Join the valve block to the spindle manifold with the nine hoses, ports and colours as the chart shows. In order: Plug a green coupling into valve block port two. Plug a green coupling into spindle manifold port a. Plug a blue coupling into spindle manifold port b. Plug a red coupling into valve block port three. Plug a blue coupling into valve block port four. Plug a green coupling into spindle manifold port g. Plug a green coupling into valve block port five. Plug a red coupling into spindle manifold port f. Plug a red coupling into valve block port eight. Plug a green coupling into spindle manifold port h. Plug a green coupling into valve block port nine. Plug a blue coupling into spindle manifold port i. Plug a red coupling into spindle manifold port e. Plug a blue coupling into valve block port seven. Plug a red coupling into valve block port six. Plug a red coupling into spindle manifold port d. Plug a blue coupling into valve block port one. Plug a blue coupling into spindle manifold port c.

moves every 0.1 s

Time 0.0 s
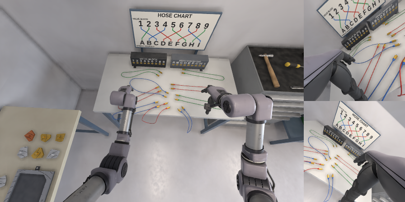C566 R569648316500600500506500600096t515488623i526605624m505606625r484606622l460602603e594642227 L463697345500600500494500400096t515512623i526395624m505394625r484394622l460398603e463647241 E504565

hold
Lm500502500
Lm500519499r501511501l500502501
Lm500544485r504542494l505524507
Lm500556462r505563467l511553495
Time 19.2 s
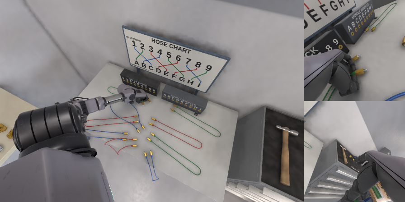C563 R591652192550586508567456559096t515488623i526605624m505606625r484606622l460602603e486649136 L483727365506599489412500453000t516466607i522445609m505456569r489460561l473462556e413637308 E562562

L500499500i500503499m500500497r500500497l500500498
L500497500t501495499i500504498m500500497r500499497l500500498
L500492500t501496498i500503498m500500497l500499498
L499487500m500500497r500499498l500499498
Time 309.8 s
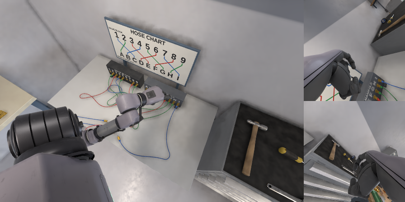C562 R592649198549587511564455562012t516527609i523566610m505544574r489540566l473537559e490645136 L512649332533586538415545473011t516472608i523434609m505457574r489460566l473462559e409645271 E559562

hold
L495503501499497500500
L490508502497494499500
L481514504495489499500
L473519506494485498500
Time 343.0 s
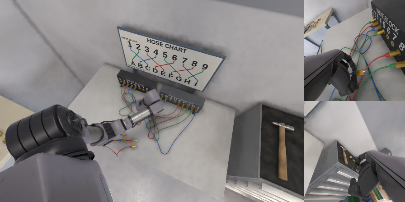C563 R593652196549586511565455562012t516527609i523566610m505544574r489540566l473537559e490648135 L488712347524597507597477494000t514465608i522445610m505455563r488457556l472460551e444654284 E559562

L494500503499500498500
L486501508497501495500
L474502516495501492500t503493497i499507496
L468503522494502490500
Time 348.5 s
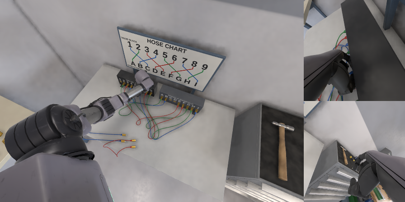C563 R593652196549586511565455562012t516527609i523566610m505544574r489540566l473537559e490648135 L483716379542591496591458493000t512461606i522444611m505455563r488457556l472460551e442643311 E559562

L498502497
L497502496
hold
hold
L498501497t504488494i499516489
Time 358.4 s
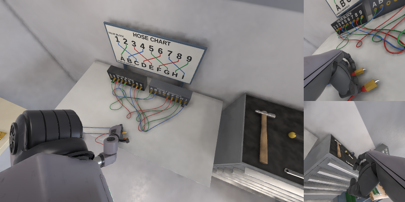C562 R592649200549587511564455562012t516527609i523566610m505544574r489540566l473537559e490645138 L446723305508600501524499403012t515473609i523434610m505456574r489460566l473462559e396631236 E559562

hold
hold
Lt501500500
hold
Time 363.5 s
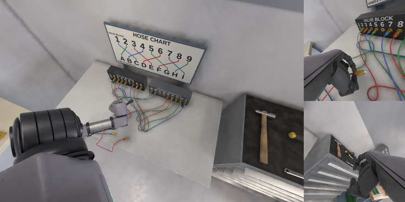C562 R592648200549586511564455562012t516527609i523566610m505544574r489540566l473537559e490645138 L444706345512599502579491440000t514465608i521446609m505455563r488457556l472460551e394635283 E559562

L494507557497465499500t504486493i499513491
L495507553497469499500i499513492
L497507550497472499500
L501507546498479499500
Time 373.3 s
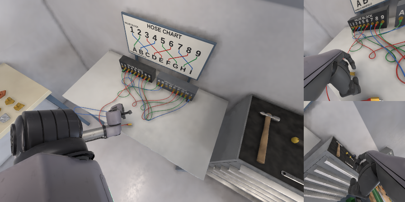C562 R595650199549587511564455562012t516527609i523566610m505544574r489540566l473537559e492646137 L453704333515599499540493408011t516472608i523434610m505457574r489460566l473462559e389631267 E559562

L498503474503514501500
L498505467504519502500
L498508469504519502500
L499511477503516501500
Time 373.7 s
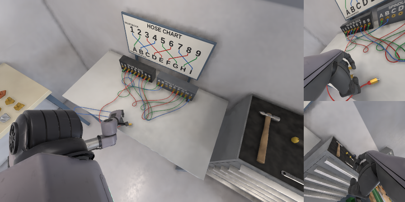C562 R595650198549587511564456562012t516527609i523566610m505544574r489540566l473537559e492646137 L452706321512599501516499401011t516472608i523434610m505457574r489460566l473462559e388629253 E559562

L499513491502509500500
L498514500500504500500
L499511504
L500507503
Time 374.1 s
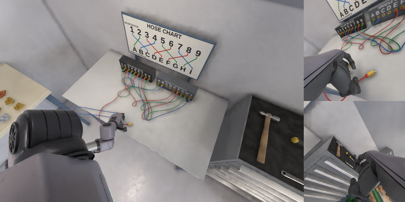C562 R595650199549587511564455562012t516527609i523566610m505544574r489540566l473537559e492646137 L452711319511599501508500400011t516472608i523434610m505457574r489460566l473462559e388628251 E559562

L500503502
hold
hold
hold
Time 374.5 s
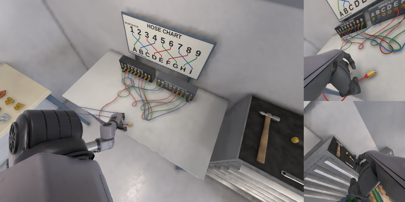C562 R595650199549587511564455562012t516527609i523566610m505544574r489540566l473537559e492646137 L452712320512599501508500400011t516472608i523434610m505457574r489460566l473462559e388629252 E559562

L503502500501496500500
L507504499501492499500
L512510499500488499500
L513515499500486500500
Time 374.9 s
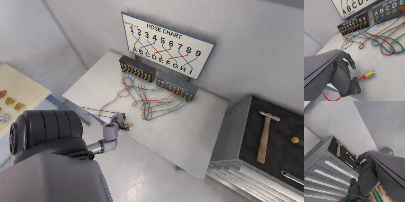C562 R595650198549587511564455562012t516527609i523566610m505544574r489540566l473537559e492646137 L454714320513599502517500402011t516472608i523434610m505457574r489460566l473462559e393633249 E559562

L512520500500489500500
L509521499500494500500
L503517500
L501513500
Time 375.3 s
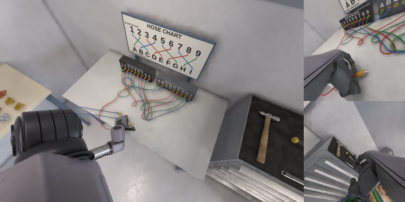C562 R595650199549586511564455562012t516527609i523566610m505544574r489540566l473537559e492646137 L458722320512599504528500404011t516472608i523434610m505457574r489460566l473462559e402639248 E559562

L500508500
L500505500
hold
hold
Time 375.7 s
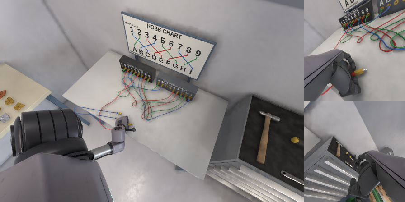C562 R595650199549587511564455562012t516527609i523566610m505544574r489540566l473537559e492646137 L458724320512599504528500404011t516472608i523434610m505457574r489460566l473462559e403639248 E559562

hold
Lt500498500i500504500
Lt500497500i500505500
Li500505500
Lt500497500i500505500
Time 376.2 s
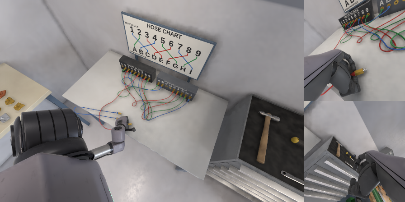C562 R595650199549587511564455562012t516527609i523566610m505544574r489540566l473537559e492646137 L458724320512599504528500404007t516470608i522439610m505457574r489460566l473462559e403639248 E559562

Lt500497500i500505500
Li500505500
Lt500497500i500505500
Lt500499500i500502499
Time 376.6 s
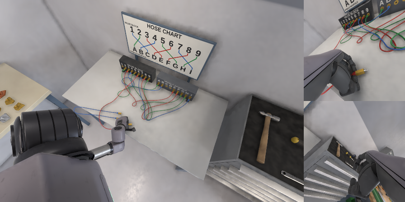C562 R595650199549587511564455562012t516527609i523566610m505544574r489540566l473537559e492646137 L458724320512599504528500404002t516468608i522444610m505457574r489460566l473462559e403639248 E559562

Lt501495498i500505497m500500498r500499498l500500499
Lt501492496i499508494m500500497r500500497l500500497
Lt501491496m500500497
Lt501490496i499509495m500500497r500500497
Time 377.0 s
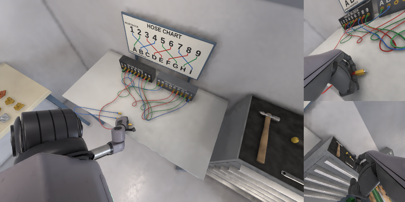C562 R595650199549587511564455562012t516527609i523566610m505544574r489540566l473537559e492646137 L458724320512599504528500404000t515466607i522446608m505457571r489460563l473462556e403639248 E559562

Lm500500497r500500497l500500498
L500498500m500500497l500500498
L500495500m500500497r500500497l500500498
L500492500m500500497l500499498
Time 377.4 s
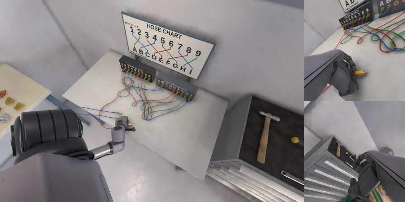C562 R595650199549587511564455562012t516527609i523566610m505544574r489540566l473537559e492646137 L458723320512599504528500404000t514466608i522446609m505457567r489460560l473462554e403639248 E559562

L500486500
L501480501t503491496m500500497r500499498l500499498
L502473503
L505467505
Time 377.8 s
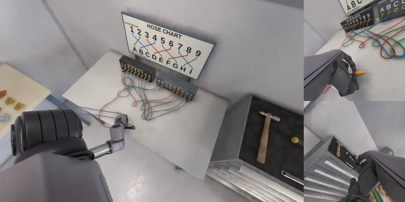C562 R595650199549587511564455562012t516527609i523566610m505544574r489540566l473537559e492646137 L458714321512599504528500404000t515466608i522446609m505457564r488459557l473461552e400637247 E559562

L506463506m500499498r500499499l500499499
L507463508
L508463509
L509461509m500499500r500499499
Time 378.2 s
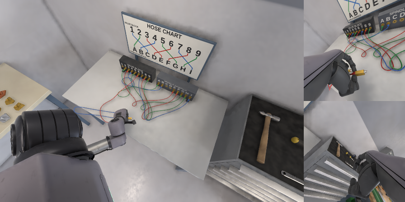C562 R595650199549587511564455562012t516527609i523566610m505544574r489540566l473537559e492646136 L461701323512599504528500404000t515466608i522446609m505456563r488458557l472460551e397636250 E559562

L509460509
L508462508
L507469507
L505478505
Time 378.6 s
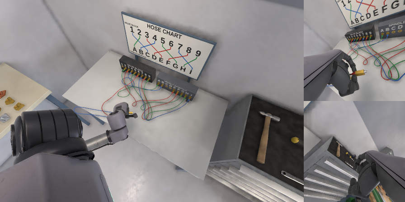C562 R595650199549587511564455562012t516527609i523566610m505544574r489540566l473537559e492646136 L465684327512599504528500404000t515466608i522446609m505455563r488457556l472460551e397637255 E559562

L503488503
L501495501
hold
hold
B504501500
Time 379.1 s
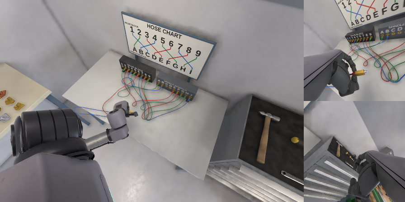C562 R595650199549587511564455562012t516527609i523566610m505544574r489540566l473537559e492646137 L465682327512599504528500404000t515466608i522446609m505455563r488457556l472460551e397637257 E559562

B516501499
B533502498
B547502498
B552503498
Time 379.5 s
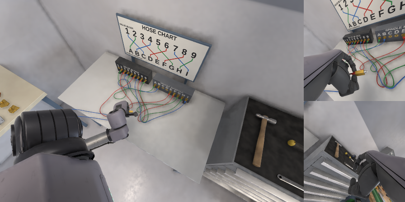C562 R593651201549586512564455563012t516527609i523566610m505544574r489540566l473537559e491648139 L462683329512599504528500404000t515466608i522446609m505455563r488457556l472460551e395638258 E559562

B549502498
B538502498
B521501499
hold
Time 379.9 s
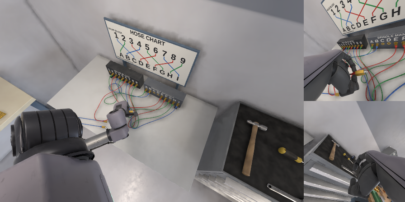C562 R592649198549586511564455562012t516527609i523566610m505544574r489540566l473537559e490646137 L463681327512599504528500404000t515466608i522446609m505455563r488457556l472460551e395636257 E559562

hold
Lt503490496i499508496
hold
hold
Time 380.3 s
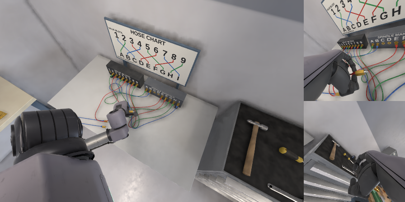C562 R592649198549586511564455562012t516527609i523566610m505544574r489540566l473537559e490645136 L462681327512599504527500404000t515465608i522446609m505455563r488457556l472460551e394636256 E559562

hold
hold
L503503502499497499500t504488494i499512493
L507506505497493498500t504487493i499513492
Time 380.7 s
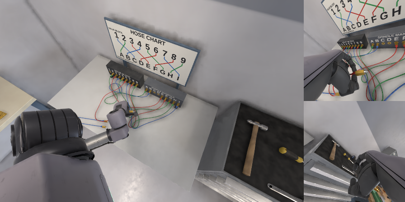C562 R592649198549587511564455562012t516527609i523566610m505544574r489540566l473537559e490645136 L463682327512599503529500404000t515465608i522446610m505455563r488457556l472460551e395637257 E559562

L515512509495486497500t504486493i499514492
L520516513493480497500
L526522516491475495500
L530525519489471494500
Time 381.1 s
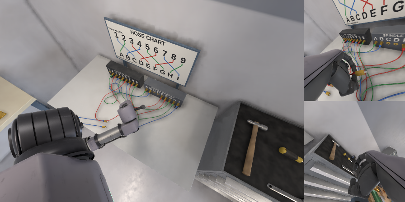C562 R592649198549586511564455562012t516527609i523566610m505544574r489540566l473537559e489645137 L469687331516599499548491413000t515465608i521446610m505455563r488457556l472460551e408645263 E559562

L532527520488468494500
L533527521488467494500
L532528520488467494500
L533529522487467493500
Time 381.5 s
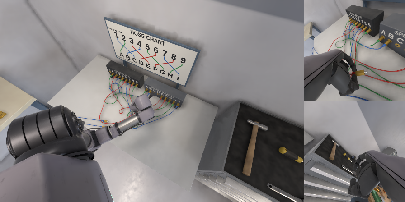C562 R592649198549586511564455562012t516527609i523566610m505544574r489540566l473537559e489645137 L484700340530595492582470451000t515465608i521446610m505455563r488457556l472460551e429651278 E559562

L531525522489471494500
L528522522491476495500
L524518523494483497500
L520513524497490498500
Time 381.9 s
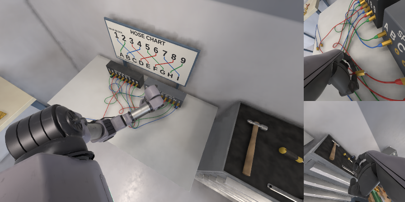C562 R592649198549586511564455562012t516527609i523566610m505544574r489540566l473537559e489645137 L497709349539592491591460487000t515465608i521446610m505455563r488457556l472460551e444650291 E559562

L516509525499495499500
L514506525
L511503522
L509502516
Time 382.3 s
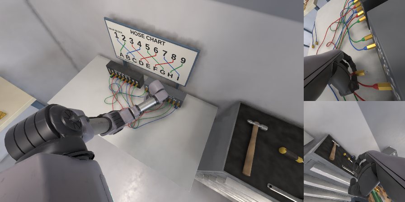C562 R592649198549586511564455562012t516527609i523566610m505544574r489540566l473537559e489645136 L502712358540591492591459492000t515465608i521446610m505455563r488457556l472460551e454647298 E559562

L506501511
L504500506500500500500
hold
L500500501
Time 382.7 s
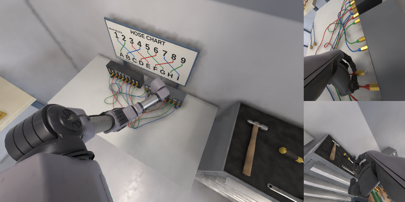C562 R592649198549586511564455562012t516527609i523566610m505544574r489540566l473537559e490645136 L505713362540591492591459492000t515465608i521446610m505455563r488457556l472460551e457645301 E559562

hold
hold
L501500502
L502500504
L504500508501501500500
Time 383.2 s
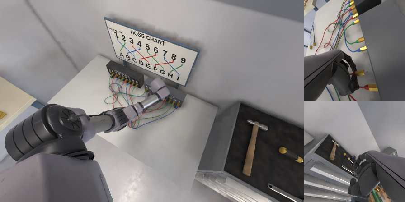C562 R592649198549587511564455562012t516527609i523566610m505544574r489540566l473537559e490645136 L505713363540591492591459491000t515465608i521446610m505455563r488457556l472460551e458645301 E559562

L505500510
L506499510
L505499509
L505498508
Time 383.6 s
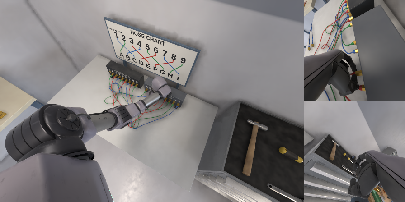C562 R592649198549586511564455562012t516527609i523566610m505544574r489540566l473537559e490645136 L507713367540591492591459490000t515465608i521446610m505455563r488457556l472460551e462643304 E559562

L505498507
L505497508
L505497508
hold
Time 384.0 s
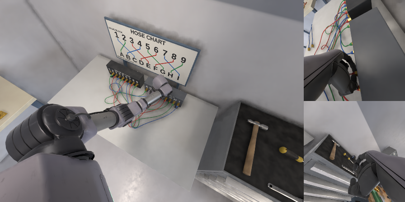C562 R592649198549587511565456562012t516527609i523566610m505544574r489540566l473537559e490645137 L508713368540591492591460491000t513464607i521446610m505455563r488457556l472460551e464641306 E559562

hold
L505497505t507487493i499514490
hold
Lt508485492i499517488
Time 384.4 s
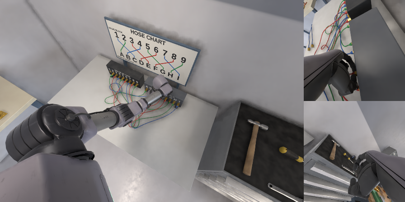C562 R592649198549587511565456562012t516527609i523566610m505544574r489540566l473537559e490645137 L508713369540591492591460491000t513464607i521446610m505455563r488457556l472460551e464641306 E559562

L505496506t508481490i499520485
L506496508t508481489
L508495511
L511494513t508481489i499520484
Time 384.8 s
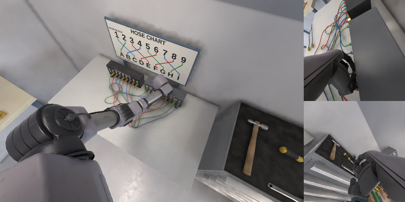C562 R592649198549587511565456562012t516527609i523566610m505544574r489540566l473537559e490645137 L508713369540591492591460491000t513463607i521446610m505455563r488457556l472460551e465641306 E559562

L512493515t505481490i498520485
L511493514
L512493515
L512493515
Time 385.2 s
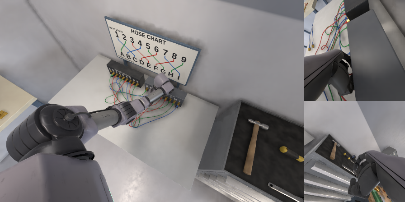C562 R592650199549587511564456563012t516527609i523566610m505544574r489540566l473537559e491647137 L509713372539592492591460492000t509463607i522446610m505455563r488457556l472460551e468640309 E559562

L511494512
hold
hold
hold
L508495508
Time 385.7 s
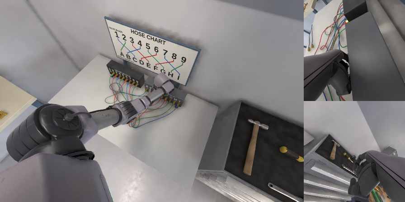C562 R592650199549587511564456563012t516527609i523566610m505544574r489540566l473537559e491647137 L509713372539592492591460492000t507461607i522446610m505455563r488457556l472460551e468640309 E559562

L506496505
L504498501
L501501498
L499502495
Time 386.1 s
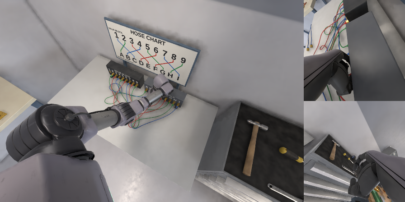C562 R592649198549587511564456562012t516527609i523566610m505544574r489540566l473537559e490645136 L509712371540591493591459491000t508462607i521446610m505455563r488457556l472460551e466640307 E559562

L498503494
hold
L499503495
hold
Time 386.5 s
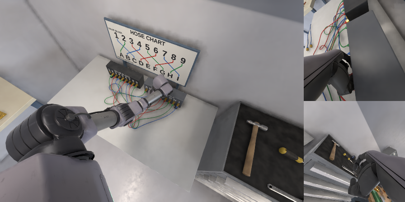C562 R592649198549586511564455562012t516527609i523566610m505544574r489540566l473537559e490645136 L509712370540591493591459490000t509463608i521446610m505455563r488457556l472460551e465641306 E559562

hold
L500502497t504490495i499511493
L501502499t499500500i500501500
Lt500501500i500499500
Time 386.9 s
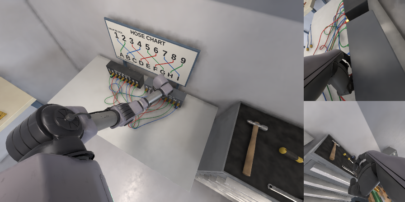C562 R592649198549587511564455562012t516527609i523566610m505544574r489540566l473537559e490645136 L509713370540591493591459490000t508464608i521446610m505455563r488457556l472460551e465641306 E559562

hold
Lt501501500i500499500
Li500499500
Lt501505500i500495500m500500501
Lt505506500i501493499m500501505r500502505l500501504
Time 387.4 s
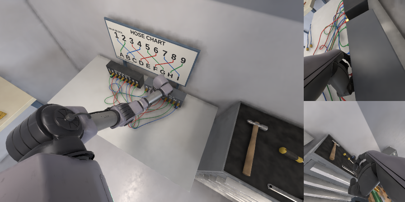C562 R592649198549587511564455562012t516527609i523566610m505544574r489540566l473537559e490645136 L509713370540591492591459490002t509466608i522443610m505455563r488457556l472460551e465641306 E559562

L499498499t507506501i501493499m500500506r500503506l501502505
L498495500t505502501i500498500m500500506r500503507l501502506
L495491498t502499501i500501500m500500506r500501506l500501504
L492485494t501500500i500499500m500501505l500500503
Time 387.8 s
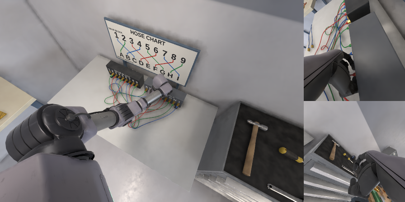C562 R592649198549586511564455562012t516527609i523566610m505544574r489540566l473537559e490645136 L508710369540591493591459490008t515470609i522438610m505456571r489461564l473462558e464641306 E559562

L487480486t500502500i500497500
L484478478m500501502
L482480471t500502500
L481485467
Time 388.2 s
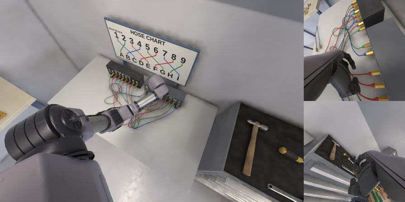C562 R592649198549587511564455562012t516527609i523566610m505544574r489540566l473537559e490645136 L501702360540591493591459490011t515472608i523435610m505457574r489460565l473462559e451646301 E559562

L484492471
L488497478
L494500488
hold
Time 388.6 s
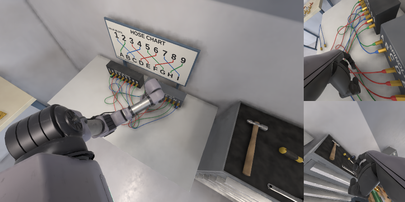C562 R592649198549587511564455562012t516527609i523566610m505544574r489540566l473537559e490645136 L497700352540591493591459490012t515473608i523435610m505457574r489460565l473462559e443648295 E559562

hold
hold
B497503498
B490511495
